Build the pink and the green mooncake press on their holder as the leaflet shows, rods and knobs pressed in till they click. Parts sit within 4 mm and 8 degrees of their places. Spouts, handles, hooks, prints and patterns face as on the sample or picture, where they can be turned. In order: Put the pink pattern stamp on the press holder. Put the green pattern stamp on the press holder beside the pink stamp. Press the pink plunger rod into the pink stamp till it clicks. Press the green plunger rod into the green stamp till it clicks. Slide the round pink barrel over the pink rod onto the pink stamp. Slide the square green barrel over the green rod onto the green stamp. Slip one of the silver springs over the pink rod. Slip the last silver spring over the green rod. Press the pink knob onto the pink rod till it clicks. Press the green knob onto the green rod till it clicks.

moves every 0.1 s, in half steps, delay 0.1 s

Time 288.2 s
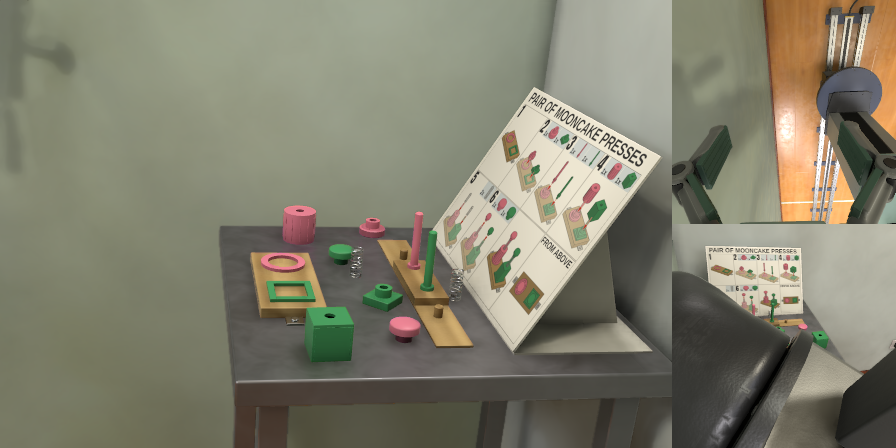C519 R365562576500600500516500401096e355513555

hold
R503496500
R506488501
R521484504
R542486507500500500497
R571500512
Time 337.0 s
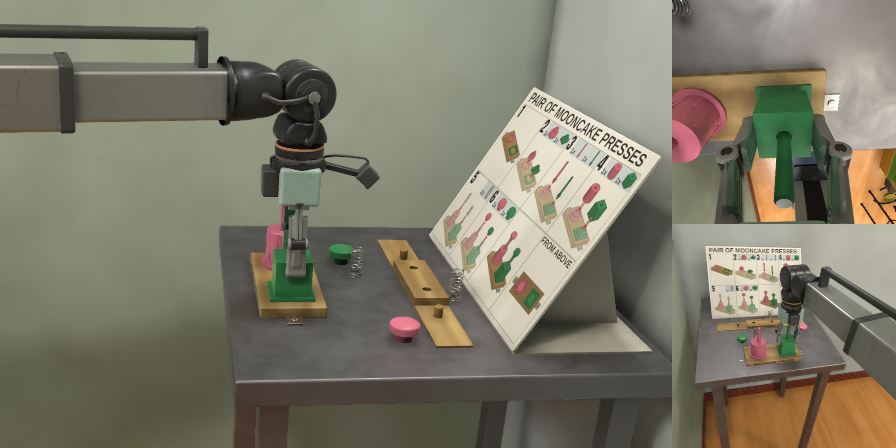C519 R489609526500600500515500401048e466552517

hold
hold
R500498500
R500490500
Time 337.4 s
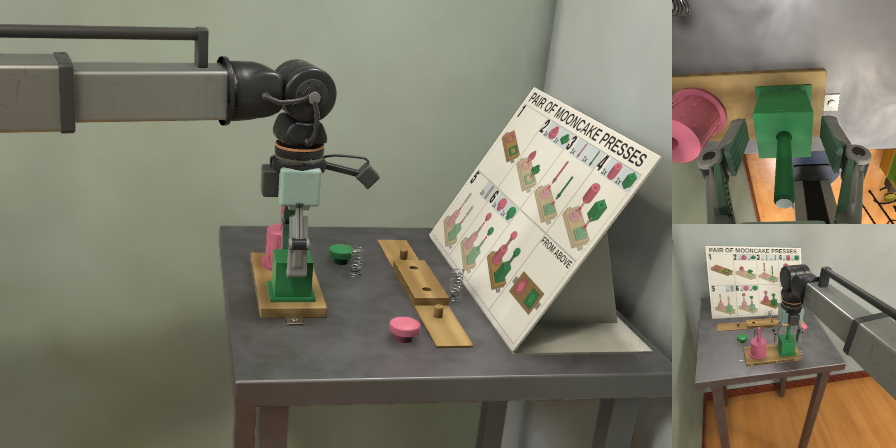C519 R489609526500600500515500401068e466552517

R500476500
R501454502
R505432506500500500497
R513412516
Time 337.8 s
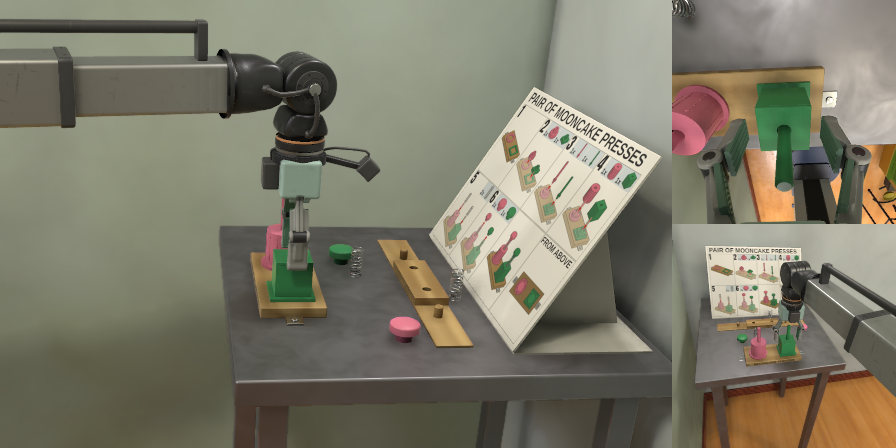C519 R489605526500600500515500401068e466549517

R520406525500500500486
R532420539
R542448551500500500489
R551494562
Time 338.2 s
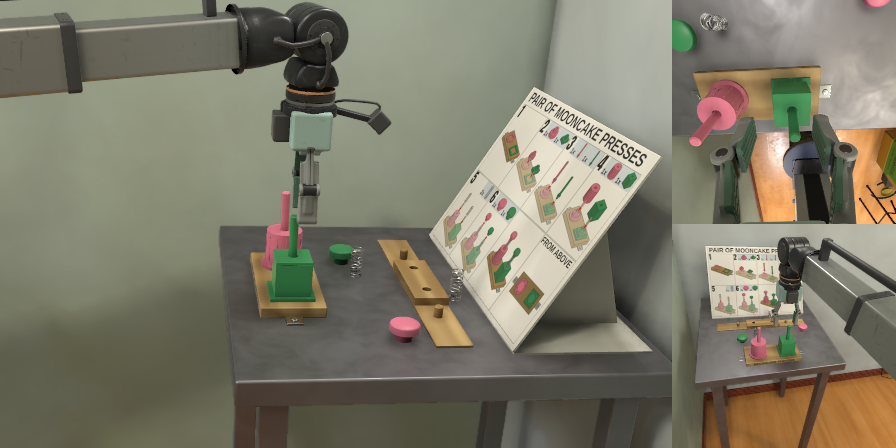C519 R493589530500600500515500401054e469535521

R557534567500500500497
R558564568
R556580568
R552580564
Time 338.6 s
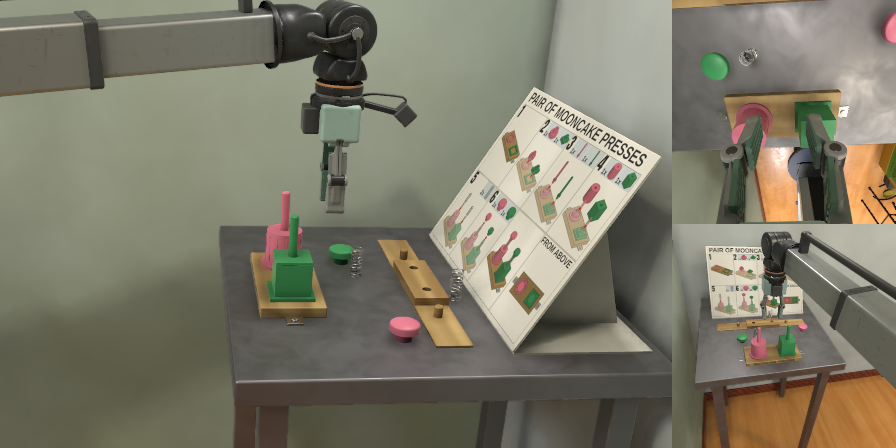C519 R502592541500600500515500401042e479538531

R546572556
R536552541500500500500
R521536526
R511516514
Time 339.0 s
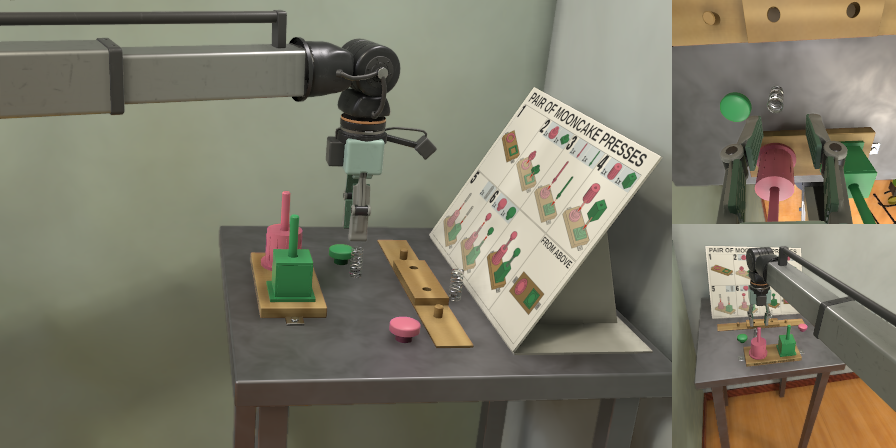C519 R511605552500600500515500401042e488549541

hold
hold
hold
R498508501
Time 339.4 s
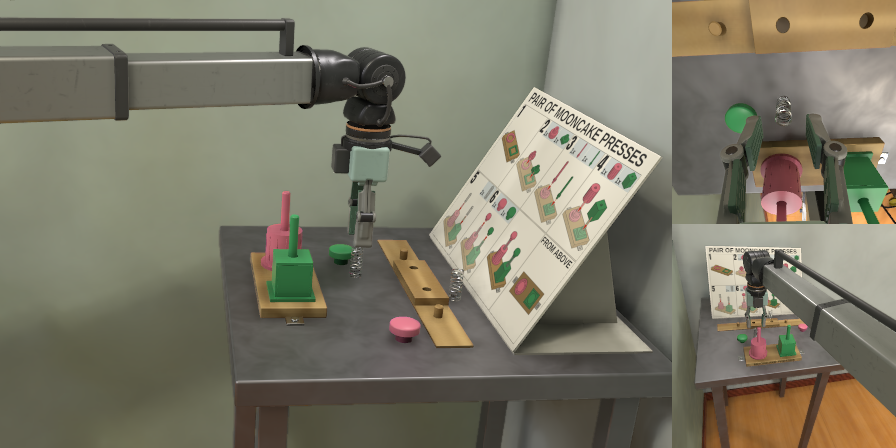C519 R512607553500600500515500401042e490551543

R498516501
R498528501
R499534498
R499532498
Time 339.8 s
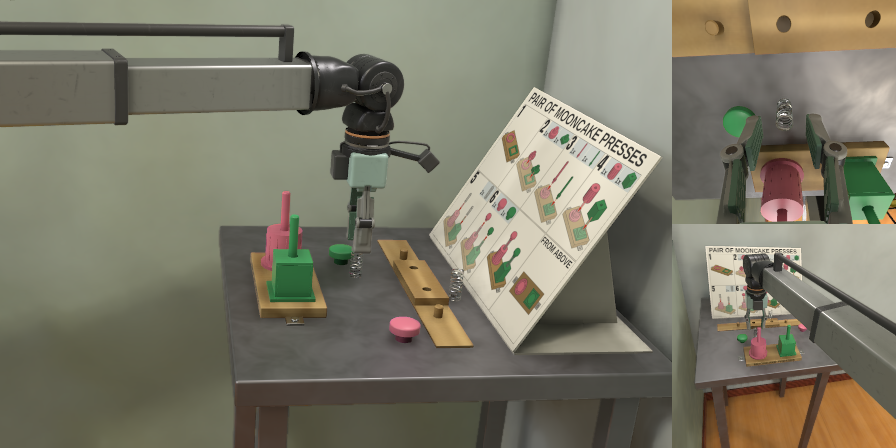C519 R512610553500600500515500401042e490553543

R500522500
hold
hold
R500500500
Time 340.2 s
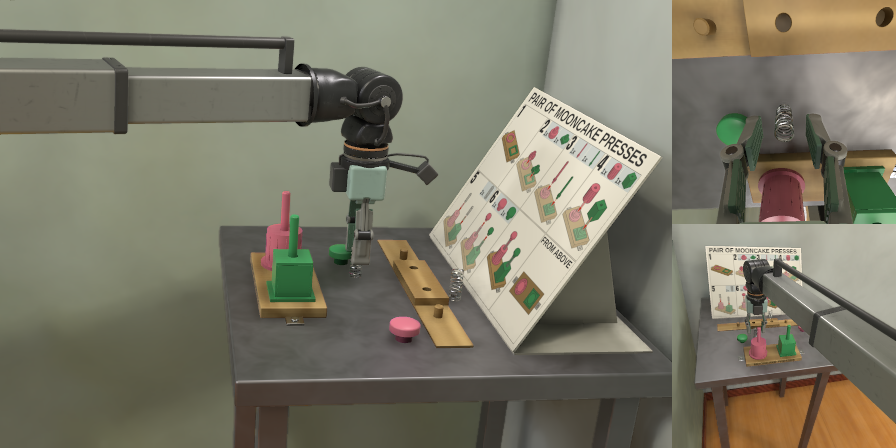C519 R512614553500600500515500401042e489557543

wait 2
R500500500500500500460
R500500500500500500460
R500500500500500500460
R500500500500500500473
hold
